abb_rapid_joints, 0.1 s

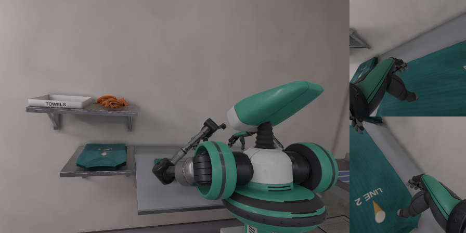R joints 64 39 -21 101 61 -91 4, 596 -211 946, 1 7 -100, 88 48 4, 78, tips 15 0 125, 21 93 126, 4 93 126, -13 94 122, -28 95 107. L joints 72 23 -44 118 28 -115 68, 531 63 954, 8 -11 -99, -97 -25 -6, 78, tips 15 0 124, 21 -93 126, 4 -93 125, -12 -94 122, -27 -95 107. Torso joints 157. Base. Camera -484 488 1354, 95 -23 -19, -22 -97 9
T_ROB_R: MoveAbsJ [63.7,39.4,-21.0,100.8,60.9,-91.2,3.5], vmax, fine, tool0;
T_ROB_R: g_MoveTo 77.5;
T_ROB_R: Set_thumb [14.9,0.1,124.8];
T_ROB_R: Set_index [21.2,92.6,125.9];
T_ROB_R: Set_middle [3.7,92.8,125.6];
T_ROB_R: Set_ring [-12.8,94.1,121.8];
T_ROB_R: Set_little [-27.9,95.0,107.0];
T_ROB_L: MoveAbsJ [71.7,22.6,-43.7,118.1,28.0,-115.2,67.7], vmax, fine, tool0;
T_ROB_L: g_MoveTo 77.9;
T_ROB_L: Set_thumb [14.9,0.0,124.4];
T_ROB_L: Set_index [21.2,-92.9,125.5];
T_ROB_L: Set_middle [3.7,-92.9,125.2];
T_ROB_L: Set_ring [-12.4,-93.7,121.7];
T_ROB_L: Set_little [-27.5,-95.1,107.0];
Set_torso [156.6];
Set_base [0.0,0.0,0.0];

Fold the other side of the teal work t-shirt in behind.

T_ROB_R: MoveAbsJ [63.3,39.6,-20.8,100.7,61.1,-91.0,3.3], vmax, fine, tool0;
T_ROB_R: g_MoveTo 77.1;
T_ROB_R: Set_thumb [15.0,1.1,124.8];
T_ROB_R: Set_index [21.1,92.8,125.8];
T_ROB_R: Set_middle [3.7,93.0,125.6];
T_ROB_R: Set_ring [-12.8,94.3,121.7];
T_ROB_R: Set_little [-27.9,95.2,107.4];
T_ROB_L: MoveAbsJ [71.7,22.4,-44.0,117.9,27.9,-115.3,67.8], vmax, fine, tool0;
T_ROB_L: g_MoveTo 78.1;
T_ROB_L: Set_index [21.1,-92.6,125.5];
T_ROB_L: Set_middle [3.8,-93.1,125.2];
T_ROB_L: Set_ring [-12.4,-93.9,121.7];
T_ROB_L: Set_little [-27.2,-94.6,106.7];
Set_base [-1.1,-7.0,1.3];
